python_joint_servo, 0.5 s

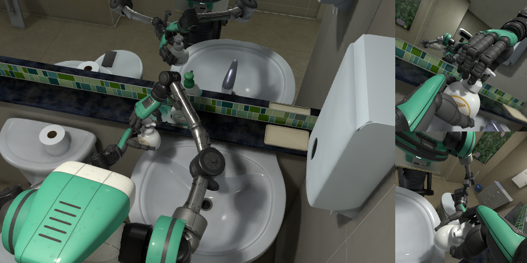R joints 94 13 -67 56 116 -104 -77, 495 -6 1158, 0 0 -100, -63 77 0, 65, tips 15 7 124, 21 87 125, 4 87 125, -12 88 122, -27 90 109. L joints 31 43 -49 124 -7 -35 125, 502 -5 1082, 38 -88 -29, -92 -32 -21, 73, tips 15 0 126, 21 -90 126, 4 -86 126, -13 -85 121, -27 -87 110. Torso joints 314. Base. Camera -324 -346 2310, 58 11 -80, 20 -98 1
right.servo_j([1.642, 0.225, -1.174, 0.972, 2.021, -1.821, -1.342])
right.gripper.move(0.065)
right.move_thumb(0.015, 0.007, 0.124)
right.move_index(0.021, 0.087, 0.125)
right.move_middle(0.004, 0.087, 0.125)
right.move_ring(-0.012, 0.088, 0.122)
right.move_little(-0.027, 0.090, 0.109)
left.servo_j([0.546, 0.755, -0.858, 2.166, -0.127, -0.611, 2.189])
left.gripper.move(0.073)
left.move_thumb(0.015, 0.000, 0.126)
left.move_index(0.021, -0.090, 0.126)
left.move_middle(0.004, -0.086, 0.126)
left.move_ring(-0.013, -0.085, 0.121)
left.move_little(-0.027, -0.087, 0.110)
torso.move(0.314)
base.move(0.000, 0.000, 0.000)

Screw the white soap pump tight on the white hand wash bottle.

right.servo_j([1.630, 0.221, -1.178, 0.965, 2.008, -1.809, -1.348])
right.gripper.move(0.044)
right.move_thumb(0.015, 0.019, 0.124)
right.move_index(0.021, 0.076, 0.125)
right.move_middle(0.004, 0.075, 0.125)
right.move_ring(-0.012, 0.077, 0.122)
right.move_little(-0.028, 0.079, 0.109)
left.servo_j([0.552, 0.759, -0.860, 2.166, -0.114, -0.609, 2.188])
left.gripper.move(0.058)
left.move_thumb(0.017, -0.036, 0.124)
left.move_index(0.020, -0.076, 0.127)
left.move_middle(0.004, -0.074, 0.124)
left.move_ring(-0.013, -0.081, 0.121)
left.move_little(-0.028, -0.088, 0.109)
